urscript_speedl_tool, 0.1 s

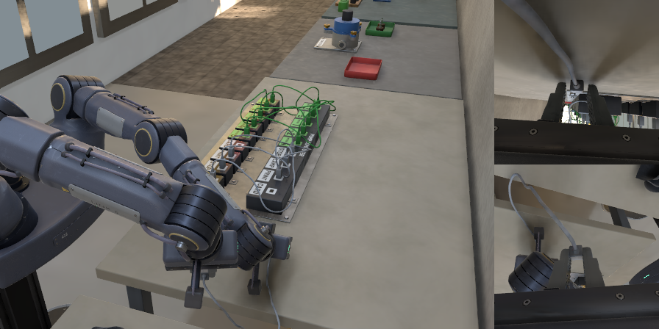R -75 589 651, -3 87 50, -100 0 -6, 15. L 57 736 909, 25 57 78, -95 0 31, 27. Base. Camera 754, 0 50 86, 100 0 0

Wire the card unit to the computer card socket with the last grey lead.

speedl(in_tool([0.000, 0.000, 0.000, 0.00, 0.00, 0.00]), a=5) # right
rq_move(255) # right
speedl(in_tool([0.000, 0.000, 0.000, 0.00, 0.00, 0.00]), a=5) # left
rq_move(193) # left
set_base([0.000, 0.000, 0.00])
